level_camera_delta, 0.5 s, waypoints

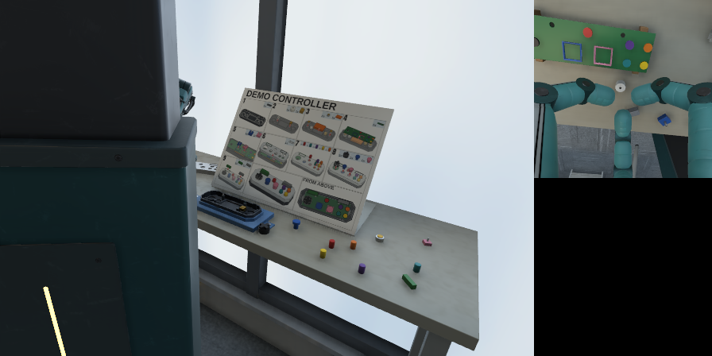R -243 338 804, 1 100 3, 58 1 -81, 20, tips 0 -18 137, 16 9 137, -16 9 136. Base. Camera 376, 2 38 92, 100 -6 0

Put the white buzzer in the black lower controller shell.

R496510503498516501500t500501499i500500500m500500501
